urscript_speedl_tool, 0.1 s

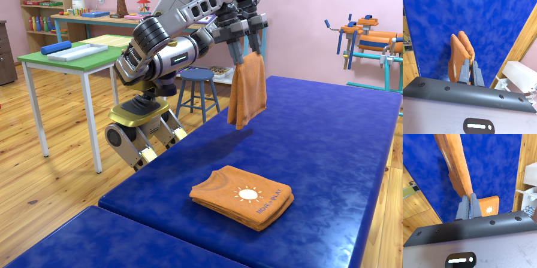R 118 307 1205, 27 95 -16, 82 -31 -48, 6. L 199 308 1346, 27 95 -16, 82 -31 -48, 6. Base. Camera 615, -1 43 90, 100 1 0

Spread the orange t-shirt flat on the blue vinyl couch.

speedl(in_tool([0.000, 0.000, 0.000, 0.00, 0.00, 0.00]), a=5) # right
rq_move(240) # right
speedl(in_tool([0.005, 0.000, -0.006, 0.00, 0.00, 0.00]), a=5) # left
rq_move(242) # left
set_base([0.060, 0.000, 0.00])
